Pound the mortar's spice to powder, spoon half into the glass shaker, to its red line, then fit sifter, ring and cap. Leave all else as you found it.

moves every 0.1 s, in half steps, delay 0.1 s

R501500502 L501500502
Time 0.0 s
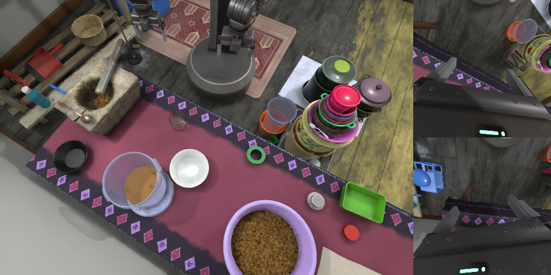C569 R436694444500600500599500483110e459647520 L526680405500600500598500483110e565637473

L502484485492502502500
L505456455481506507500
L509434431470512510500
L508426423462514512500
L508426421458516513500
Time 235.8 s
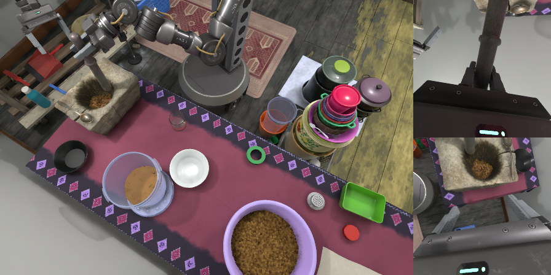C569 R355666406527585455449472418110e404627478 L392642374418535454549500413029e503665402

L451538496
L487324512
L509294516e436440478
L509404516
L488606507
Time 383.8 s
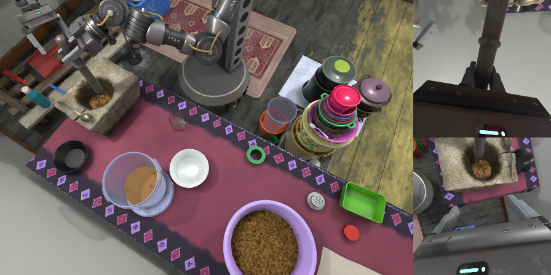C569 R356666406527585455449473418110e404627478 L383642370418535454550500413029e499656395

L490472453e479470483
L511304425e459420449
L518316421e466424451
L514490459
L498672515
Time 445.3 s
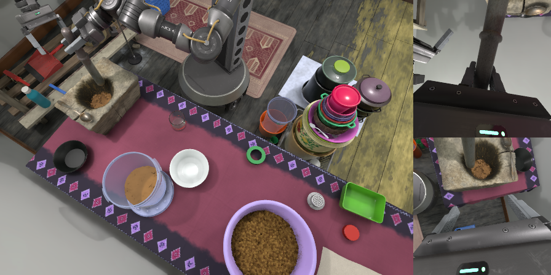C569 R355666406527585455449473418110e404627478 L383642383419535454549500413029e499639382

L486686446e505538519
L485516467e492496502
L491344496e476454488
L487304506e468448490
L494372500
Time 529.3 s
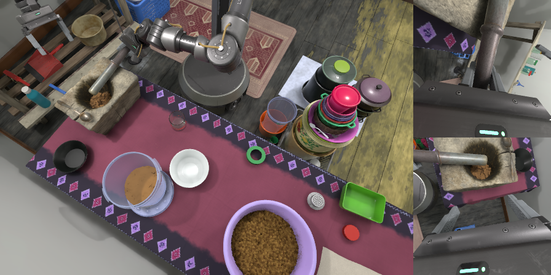C569 R355667405527585455449473418110e404627477 L407689420425564516441424527029e514640375

L494512510488484507500
L483506507491470505500
L476504504493458504500
R504500507 L471504501495452503500
L471504500496450501500
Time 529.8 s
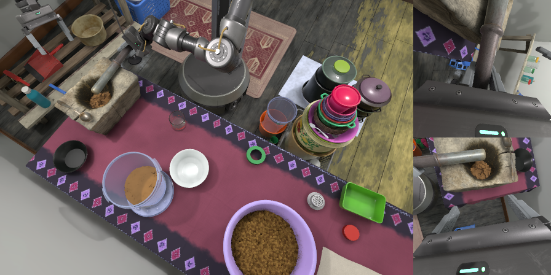C569 R355666405527585455449473418110e404626478 L404693421420560496441423525029e512648381

L470502498500452500500
L472502495502452499500
L478500494506458500500
L486500493508462500500
L497502495508474500500
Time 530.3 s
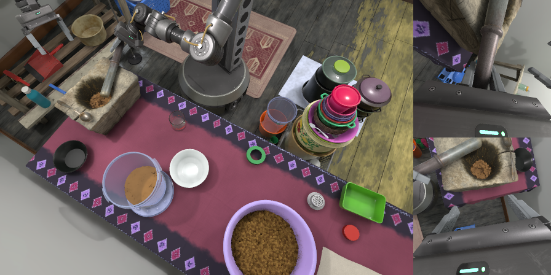C569 R355667406527585455449473418110e404627478 L397692421427559466436423503029e499653392

hold
hold
L506508498502490499500
L503508497498486501500
L498508494498478501500
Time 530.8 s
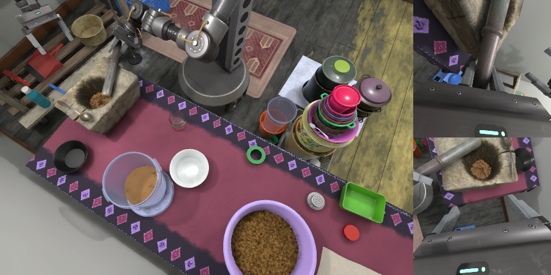C569 R355666406527585455449473418110e404627478 L395692420430559460436423497030e495652394

L497506495500474500500
L497506495502470499500
R505500503 L497506495504468499500
L497506497508468500500
L497504497510472499500
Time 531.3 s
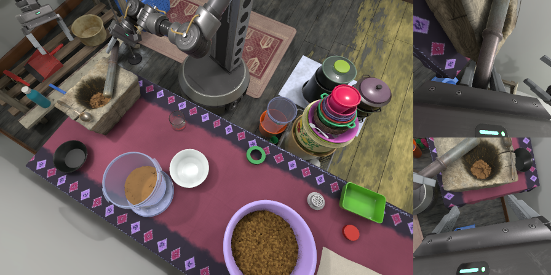C569 R355666406527585455449473418110e404627478 L393692419437556447438422490031e487650399

L499502498513476501500
L501502498513480501500
L504500499
L506500500509490502500
hold
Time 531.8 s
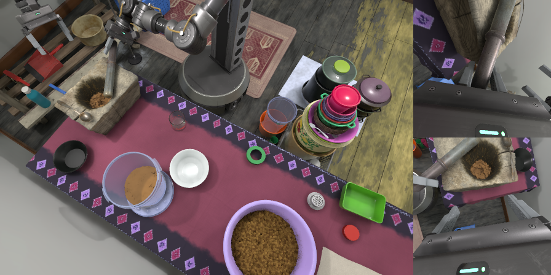C569 R355667406527585455449473418110e404626478 L392693418444559441440423480033e485652404

hold
L504498507487506499500
L505498511468518498500
L505502509467518499500
L503506505481506499490
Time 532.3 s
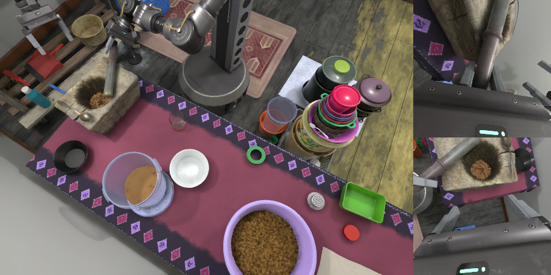C569 R355666405527585455449473418110e404626478 L392692419441553439439421491030e482647402

R504500507 L499506504491492498490
L496504501496486499490
R504500507 L494504502498484501500
L494502502500486500500
L497500503504490501500
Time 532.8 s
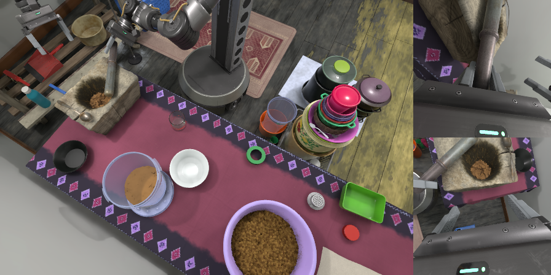C569 R355666406527585455449473418110e404626478 L391692418444547432439421496029e478645405

L499500504506496500500
L502498506509500502500
L502498506508502500500
hold
L503498505504500501500
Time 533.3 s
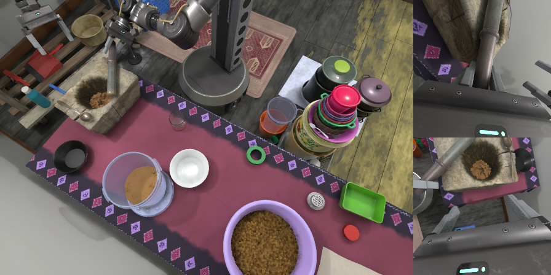C569 R355667405527585455449473418110e404627478 L391692418446549432439421491029e478646407

hold
hold
hold
L502500506504498501526
hold
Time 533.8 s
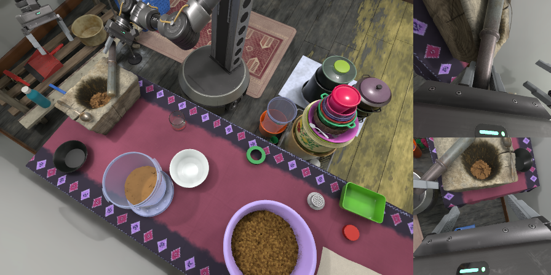C569 R355666405527585455449473418110e404627478 L391692418446550432439421491029e478646406

hold
hold
L504502501
L504502499500500500500
hold
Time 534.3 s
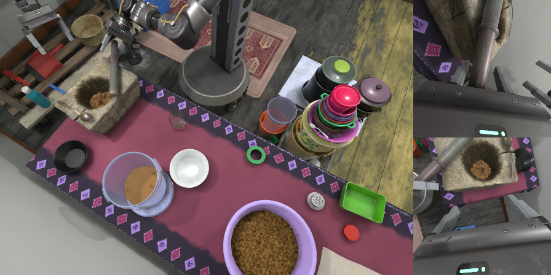C569 R355666406527585455449473418110e404627478 L391692419446551433440421489055e478647407

hold
hold
hold
Le491496506
hold
Le485492512
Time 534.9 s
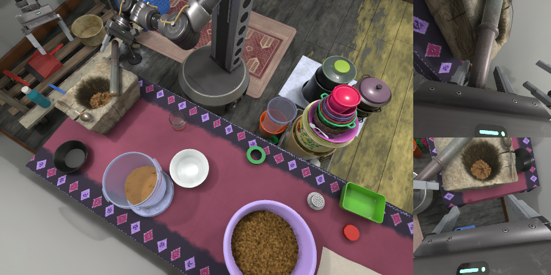C569 R355666406527585455449473418110e404627478 L391692419446550433440421489055e478647406

hold
Le481490515
L503498518
L505490548
L508486575
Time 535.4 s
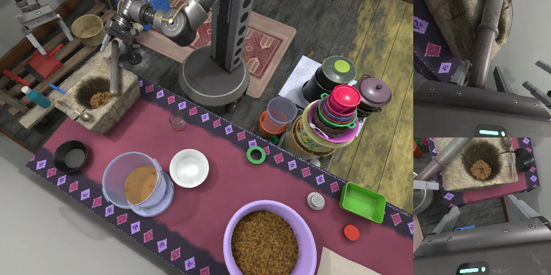C569 R355666406527585455449473418110e404627478 L391692419446550433440421489055e475646409

L509484587
L508484585
L508484585
L507488566e483510554
L504494536e488504532
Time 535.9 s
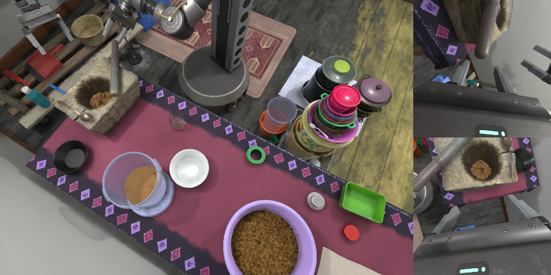C569 R355666406527585455449473418110e404627478 L392688439446551433440421489055e473652422

Le494496508
L502502499
hold
L502500501
hold
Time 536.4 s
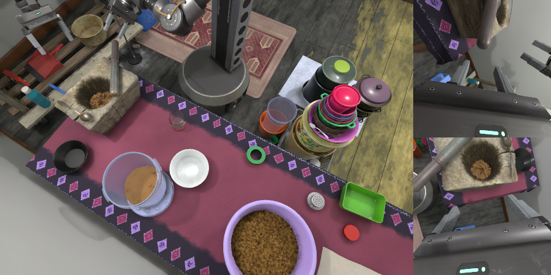C569 R355666406527585455449473418110e404627478 L393687443446551433440421489055e472653427

L502500499
L499504498
hold
hold
hold
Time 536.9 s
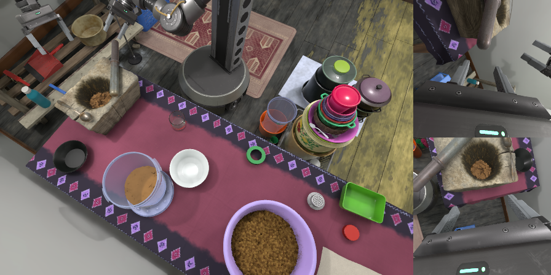C569 R355666406527585455449473418110e404627478 L392688443446551433440421489055e472653427

R503498505 L502498501
R503490505e488476503 L502490501e497484497
R503476505e488462503 L502476501e497468497
R505458505e488446503 L502458501e497454497
R506446507e488438501 L502446501e497450497
R506444507e488436501 L502446501e498450499
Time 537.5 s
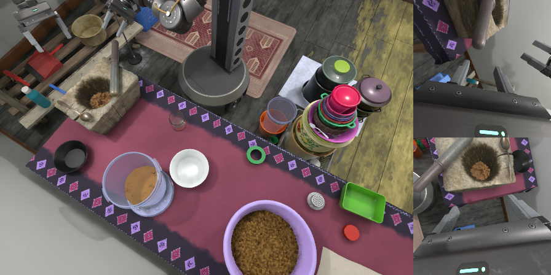C569 R355662406527585455449473418110e404623478 L392683443446551433440421489055e472649426

R503452505e486438504 L502454501e497450497
R503454503e486438504 L502456501e497450497
R503458505e486440504 L502458501e497450497
R503458505e488440503 L502458501e495448497
R505458505e488440503 L502458501e495448497
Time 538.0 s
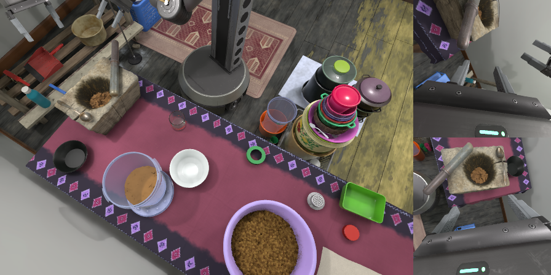C569 R355649406527585455449473418110e404612477 L392671443446551433440421489055e472638427

R505458505e486440504 L502458501e495448497
R503460505e486440504 L502460501e495448497
R503468505e486442504 L502468501e495446497
Re486456504 L502482501e495462495
R506496507
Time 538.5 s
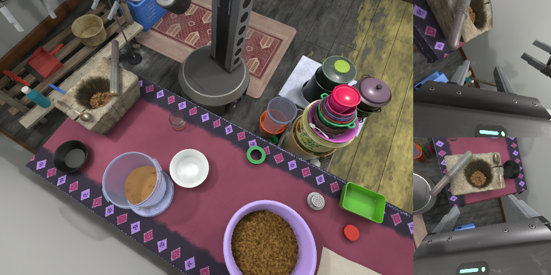C569 R355639405527585455449473418110e404601478 L392661443446551433440421489055e472627427

hold
hold
R503498505
hold
R507498504 L504500501 B502499502
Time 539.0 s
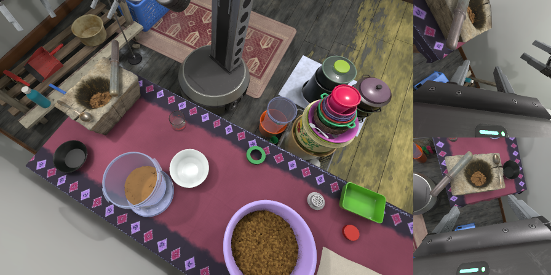C569 R355639406527585455449473418110e404600478 L392660443446551433440421489055e472625426

L504500499 B508499512
B519499530
R502504499 L501502496 B530501552
B539502574
R507508488 L503506487 B544503583
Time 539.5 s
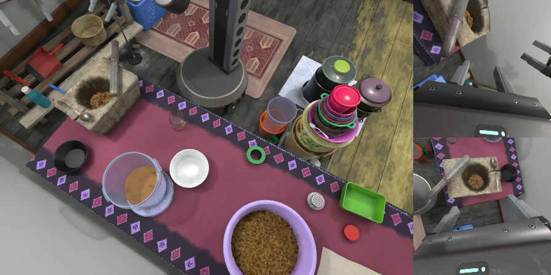C569 R356638395529585455453472416110e401600468 L391659434449550430440421487055e471626420

B548504584
B546504581
L504498507 B542504575
B534503561
B525503546
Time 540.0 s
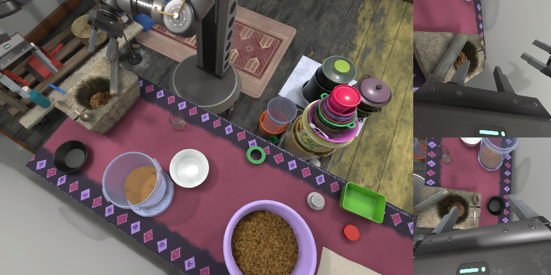C569 R377639341539585465476473407110e402599425 L401660387468551420446421471055e482626396

R497496503 L498498501 B514502527
L495502497
R490502503 L494500502
hold
hold
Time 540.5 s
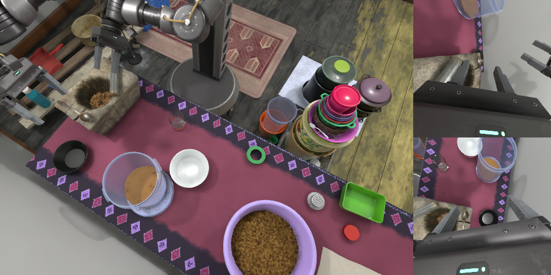C569 R388640325542585469484473405110e403597410 L408661373476551417448421467055e487625389

hold
hold
hold
hold
hold
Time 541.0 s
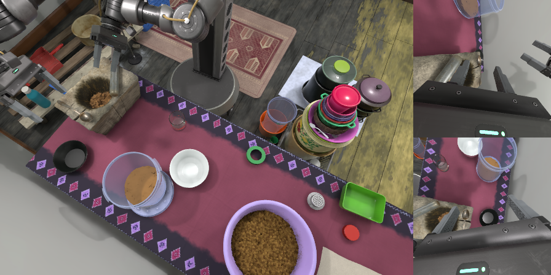C569 R387639326542585468484473405110e402597411 L407660374475551417448421467055e487625389

hold
R499504502501500502460 L503502497501502498540 B500500500
R482524517507504504460 L519508485508516490540
R460546538515510508460 L536514472513534480540
R440566555523518515460 L554520461517548471529
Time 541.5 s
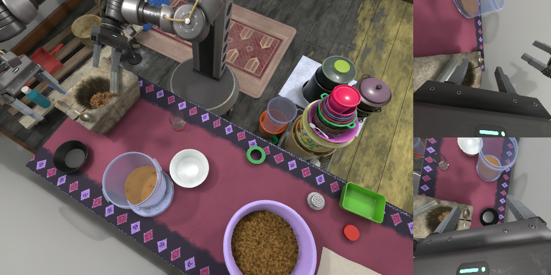C569 R386641328541586469484474405096e402598411 L408661374474553419445423468068e489626388

R435576565528524521460 L563526456520558468500
R429580569532528527463 L572532452520566466500
R429578569533528529500 L578534452520570468500
R429578569531528529500 L585538452517574471500
R427578569529528530500 L589542453516576475500
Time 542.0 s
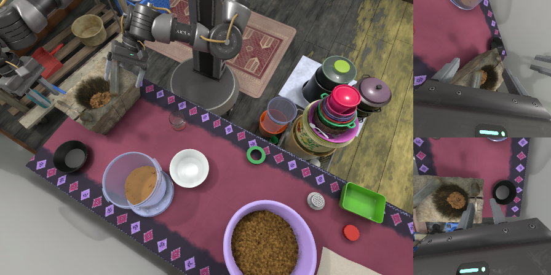C569 R370659343519597485467492406033e397610418 L424668363457573447416446493097e514629375

R434572563521524525500 L592548457512578482500
R447556551515516519500 L590548464508576490500
R468534534509510510500 L591550467499576496500
L587552470491570505500
R498500501 L581556478484564510500
